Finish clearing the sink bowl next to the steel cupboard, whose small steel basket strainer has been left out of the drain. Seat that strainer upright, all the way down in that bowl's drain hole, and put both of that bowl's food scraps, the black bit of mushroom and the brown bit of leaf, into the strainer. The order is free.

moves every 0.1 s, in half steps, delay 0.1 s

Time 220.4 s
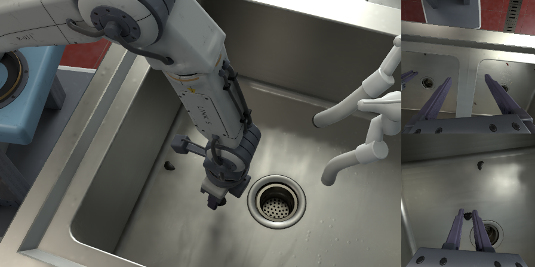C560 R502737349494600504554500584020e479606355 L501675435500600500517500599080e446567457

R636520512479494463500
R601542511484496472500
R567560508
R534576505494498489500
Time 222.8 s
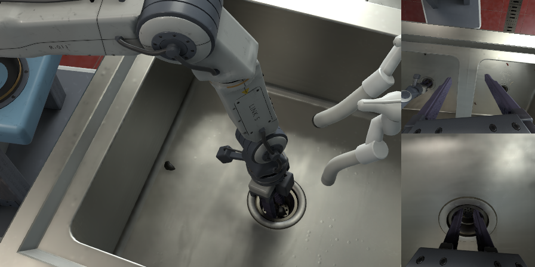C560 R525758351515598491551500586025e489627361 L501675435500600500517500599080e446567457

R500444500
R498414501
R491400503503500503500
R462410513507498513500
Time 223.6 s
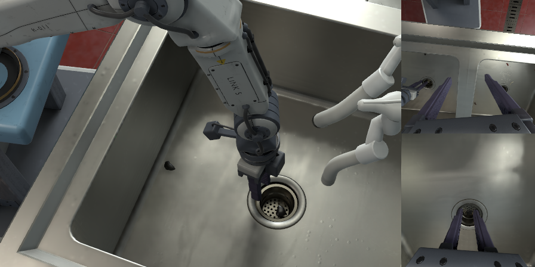C560 R512739355502600498549501587025e482608362 L501675435500600500517500599080e446567457

R363504556524494545505
R360504555524494545500
R362504555524494545503
R369504550523494543500
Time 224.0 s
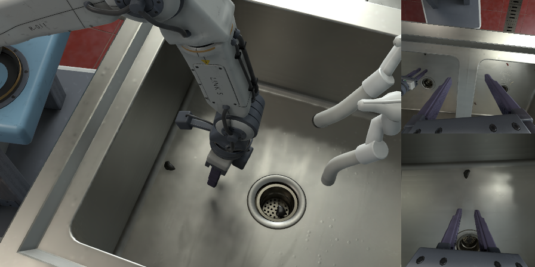C560 R491740364479597510546501589032e482608361 L501675435500600500517500599080e446567457

R381502546522494539505
R405502537517496530500
R427500528512496523500
R453500518509498514500
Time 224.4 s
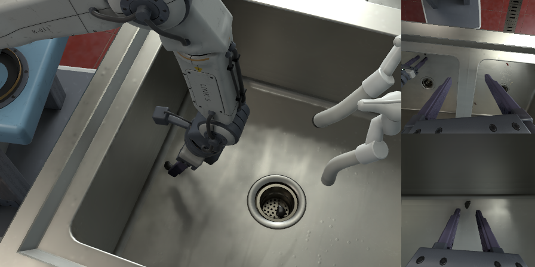C560 R475740370462591518544500590037e483611361 L501675435500600500517500599080e446567457

R470500511506498511500
R483500506
hold
hold
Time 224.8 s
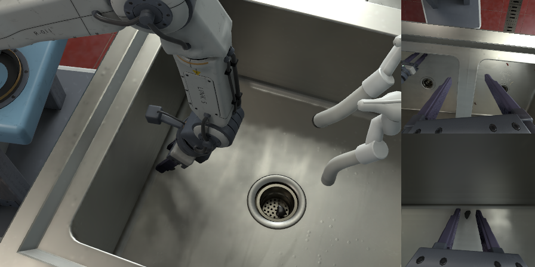C560 R471740371458588520543500590037e483612361 L501675435500600500517500599080e446567457

hold
hold
R499516503500510500494
R497530503501518502491
R495538504501522502500
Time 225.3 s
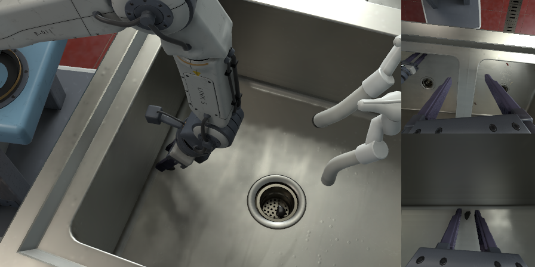C560 R471742372458588522546500589028e484614360 L501675435500600500517500599080e446567457

R495534504501520502500
R495526504501516502500
R496518501
R498510501500506500500
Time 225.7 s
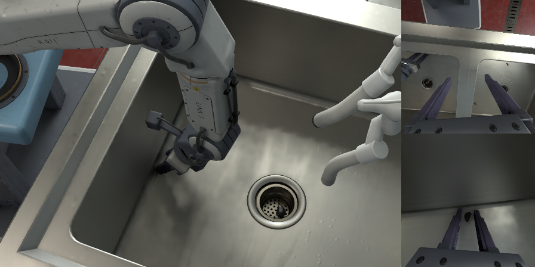C560 R470746372459587526554500584028e485618358 L501675435500600500517500599080e446567457

hold
hold
hold
R500502500500500500497
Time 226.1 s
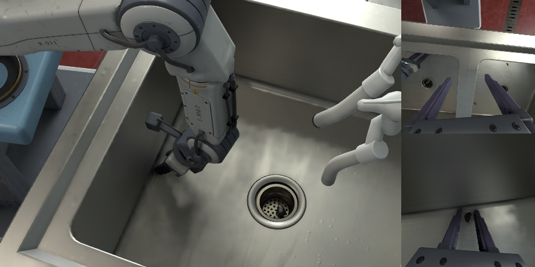C560 R470747372460588527555500583028e485618358 L501675435500600500517500599080e446567457

hold
R500502500500500500497
hold
R500502500500500500497
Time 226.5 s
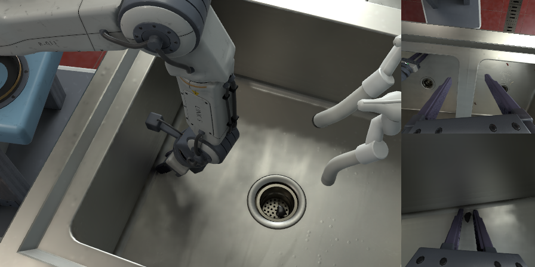C560 R470747372460587527555500583023e485618357 L501675435500600500517500599080e446567457

hold
R500502500500500500497
hold
R500502500500500500497
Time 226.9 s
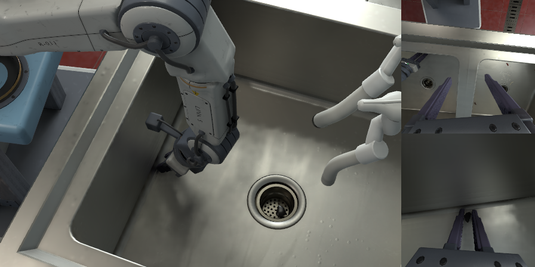C560 R470747372459587527555500583016e485618357 L501675435500600500517500599080e446567457

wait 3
R505474496
R518450492499500496500
R550438478492500488500
R581446465486498477500
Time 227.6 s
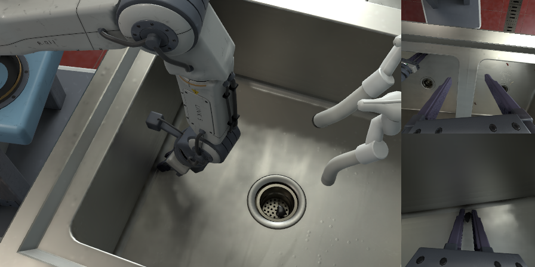C560 R472743371460588527555500583016e483613358 L501675435500600500517500599080e446567457

R609466455478498467500
R627482451476496462500
R636492448473496459500
R640496447472496457500
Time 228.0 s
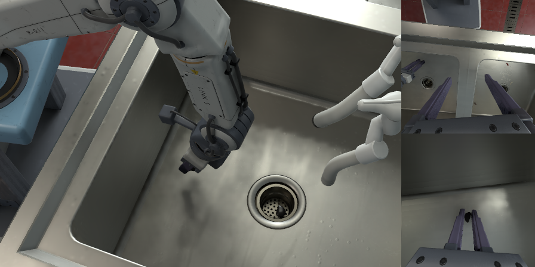C560 R487738365474595517554500584016e480607359 L501675435500600500517500599080e446567457

R642498446471496455500
R640500447473496454500
R636506448474496456500
R626514454475496460500
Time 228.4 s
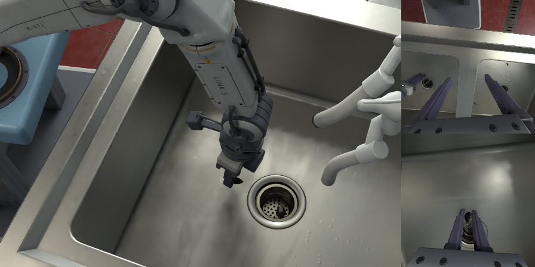C560 R508737357497600502552500585016e481607361 L501675435500600500517500599080e446567457

R600534465480498467500
R569554478488498477500
R537572489
R517580494
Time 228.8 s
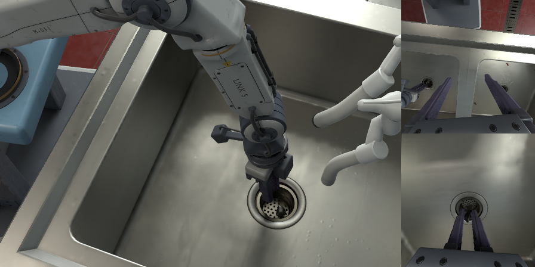C560 R523743351513599492551500586016e485615361 L501675435500600500517500599080e446567457

R506574498
R502562499
R500544500
R500530500
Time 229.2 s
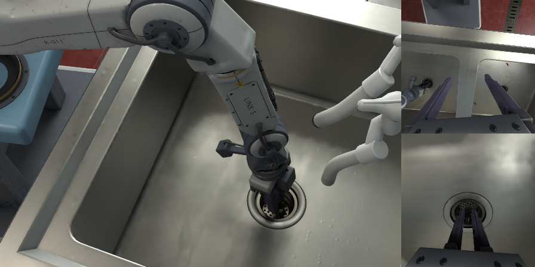C560 R525754351515599492551500586016e488624361 L501675435500600500517500599080e446567457

hold
hold
hold
hold
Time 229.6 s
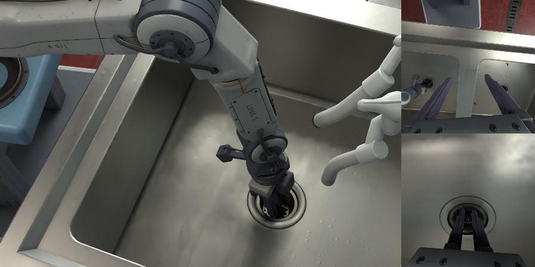C560 R524756351515599492551500586016e488625361 L501675435500600500517500599080e446567457

R500500500498500501506
hold
R500500500
hold
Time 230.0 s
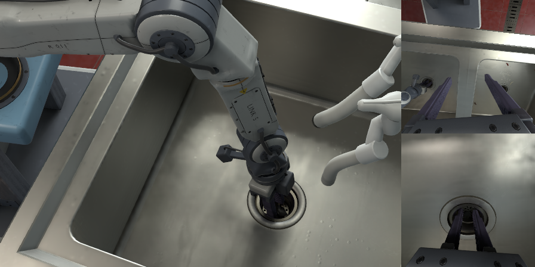C560 R525757351514599491551500586022e488626361 L501675435500600500517500599080e446567457

hold
hold
R500470500
R500438500
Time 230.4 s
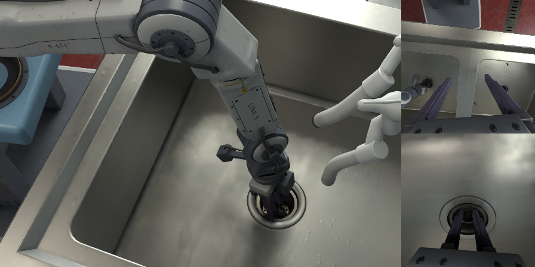C560 R524756351514599491551501586022e488625361 L501675435500600500517500599080e446567457

R498404501
R491384503
R475374509
R458368515
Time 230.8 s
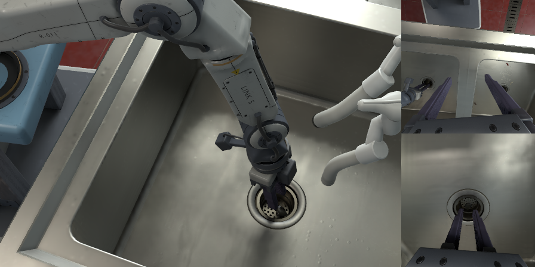C560 R524740351515598491551500586022e483611362 L501675435500600500517500599080e446567457

R444372522
R438380522500500500540
R443402520500500500540
R457426515500500500537
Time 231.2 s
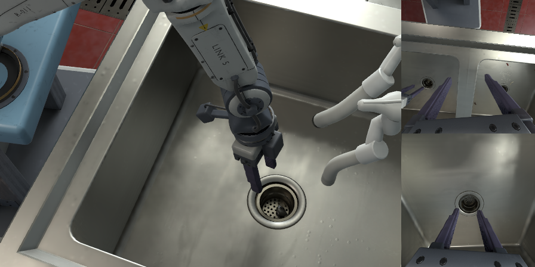C560 R515722354515598491551500586062e472594365 L501675435500600500517500599080e446567457

R470452512
R482470508
hold
hold
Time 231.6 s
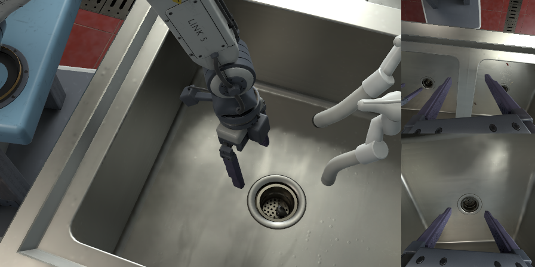C560 R512715356515598491551500586080e467588366 L501675435500600500517500599080e446567457

hold
hold
hold
hold
